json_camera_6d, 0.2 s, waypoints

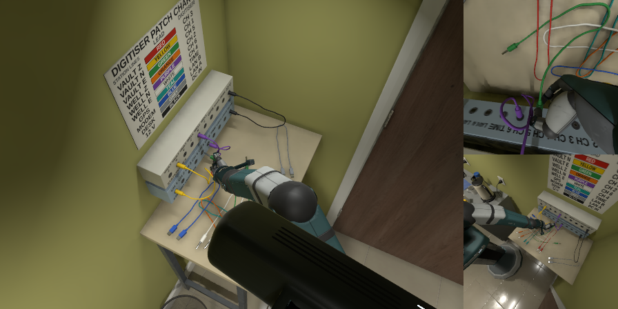R -68 12 1238, -38 -70 60, -9 68 73, 3, tips 19 33 107, 18 57 109, 7 45 63. Base. Camera 2004, -4 -57 -82
{"arm": {"position": [-0.068, 0.012, 1.238], "rotation": [0.919, -0.224, 0.325, -0.091, 0.680, 0.727], "gripper": 0.003, "thumb": [0.019, 0.033, 0.107], "index": [0.018, 0.057, 0.109], "middle": [0.007, 0.045, 0.063]}, "base": [0.000, 0.000, 0.000]}

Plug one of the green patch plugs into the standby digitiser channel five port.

{"arm": {"position": [-0.064, 0.006, 1.242], "rotation": [0.924, -0.213, 0.318, -0.094, 0.679, 0.728], "gripper": 0.000, "thumb": [0.020, 0.050, 0.097], "index": [0.023, 0.038, 0.097], "middle": [0.007, 0.045, 0.063]}, "base": [0.000, 0.000, 0.000]}
